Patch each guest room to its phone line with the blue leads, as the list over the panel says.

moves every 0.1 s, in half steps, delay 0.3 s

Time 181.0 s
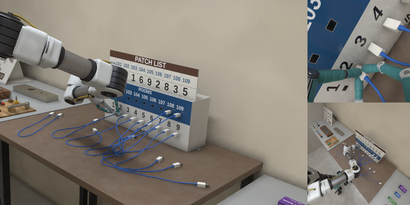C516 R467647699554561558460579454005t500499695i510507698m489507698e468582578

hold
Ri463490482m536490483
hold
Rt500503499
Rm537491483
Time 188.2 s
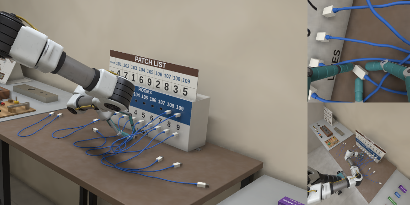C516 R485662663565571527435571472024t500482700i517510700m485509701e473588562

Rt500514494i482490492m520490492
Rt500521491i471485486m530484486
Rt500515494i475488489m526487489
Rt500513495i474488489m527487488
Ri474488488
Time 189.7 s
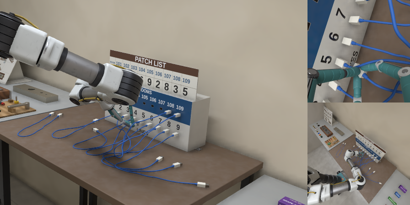C516 R485646663561569538441572464002t500499695i511502699m490502699e480581556

R456432542503480497500t500490504i500504501m500504501
R465466533
R483488517500494497500
hold
hold
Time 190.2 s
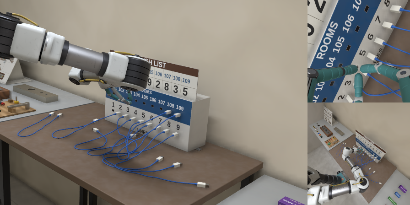C516 R480623668555566550450575456007t500490700i508505700m492505700e485568553

R498498499500500500500
hold
hold
R488486490t500499500i501500500m499500500
R478476482t500494500i506503500m494503500
R474468479t500488500i511506500m489506500
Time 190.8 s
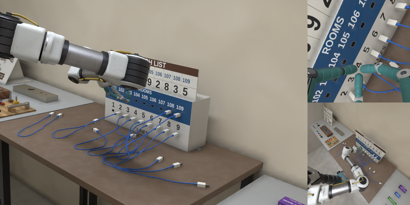C516 R479623669555566551451575455007t500490700i508505699m492505700e485568554

R474470479
R480478486i505503500m495503500
hold
R494494498
hold
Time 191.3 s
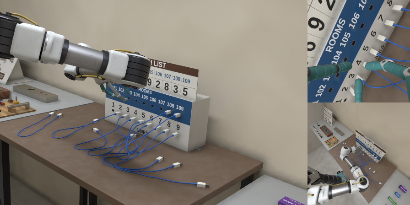C516 R475618666555566551451575455030t500479700i518511699m482510700e485567554

hold
R498512499t500505500i496498500m505497500
R500530497499498502500
R502558494497498503500t500505500i496498500m505497500
R506578492497498503500t500504500i496497500m504498500
R507598488496496502500t500506498i493496497m508496497
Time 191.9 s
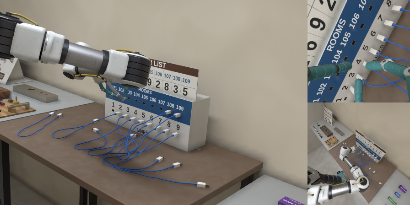C516 R474618665555566551451575455026t500481700i517510699m484509700e486566553

R510610488496496502500t500502500i499499500m501500500
R509606486495496503500i500500501
R509592489
R506568492497498503500m499500500
R502548494497498503500
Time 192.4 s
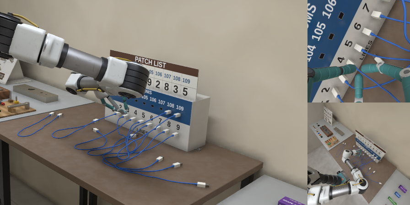C516 R476636663553569550451573452012t500487699i511506699m490506699e484573550

R500526497
hold
hold
hold
hold
